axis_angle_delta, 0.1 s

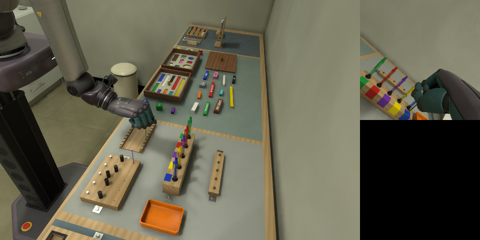R 559 -60 168, 50 -10 -86, 87 5 50, 0, tips 35 65 102, 19 43 64, 6 40 64, -10 37 58, -22 38 55. Base. Camera 752 -544 649, -16 75 -64, 97 25 5

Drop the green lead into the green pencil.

position: 3.1 5.4 2.0; rotation: 0.37 -0.93 0.00 0.4; thumb: 0.0 0.0 0.0; index: 0.0 0.0 0.1; middle: 0.0 0.0 0.0; ring: 0.0 0.0 0.0; little: 0.0 0.0 0.0
base: 0.0 0.0 0.0
